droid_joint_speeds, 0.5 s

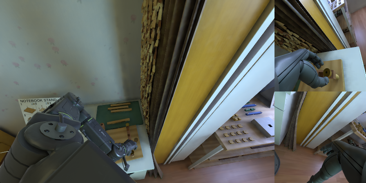R joints -25 38 -33 86 -10 -16 42, 222 -260 735, -9 -3 -100, 95 29 -10, 81, tips 13 -10 103, 18 89 104, 3 90 105, -11 90 102, -24 88 86. L joints 39 57 -115 117 -23 -60 109, 276 203 863, 0 0 -100, -99 12 0, 32, tips 12 -17 104, 20 -62 105, 5 -62 105, -8 -34 56, -18 -32 50. Torso joints 924. Base. Head 35 45. Camera 118 47 1597, 58 41 -70, 58 -81 0

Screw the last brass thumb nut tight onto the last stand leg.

[0.00, 0.00, 0.00, 0.00, 0.00, 0.00, 0.00, 0.00, 0.000, 0.000, 0.000, 0.000, 0.000, 0.000, 0.000, 0.000, 0.000, 0.000, 0.000, 0.000, 0.000, 0.000, 0.000, -0.05, -0.08, 0.02, -0.15, -0.03, 0.05, 0.06, 0.60, 0.000, 0.000, 0.000, 0.000, 0.000, 0.000, 0.000, 0.000, 0.000, 0.000, 0.000, 0.000, 0.000, 0.000, 0.000, 0.000, 0.000, 0.000, 0.000, 0.00, 0.00]
